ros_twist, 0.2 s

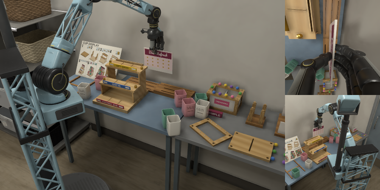R 833 188 326, 12 4 -99, 88 47 12, 0, tips 0 -12 176, 30 10 178, 0 11 178, -30 10 179. Base. Camera -137 -1249 1020, 43 74 -52, 85 -52 -3

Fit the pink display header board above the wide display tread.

twist: {linear: {x: -0.152, y: 0.119, z: 0.133}, angular: {x: 0.00, y: 0.00, z: 0.00}}
gripper: {position: 0.000}
thumb: {thumb_x: 0.000, thumb_y: 0.000, thumb_z: 0.000}
index: {index_x: 0.000, index_y: 0.000, index_z: 0.000}
middle: {middle_x: 0.000, middle_y: 0.000, middle_z: 0.000}
ring: {ring_x: 0.000, ring_y: 0.000, ring_z: 0.000}
cmd_vel: {linear: {x: 0.000, y: 0.000}, angular: {z: 0.00}}
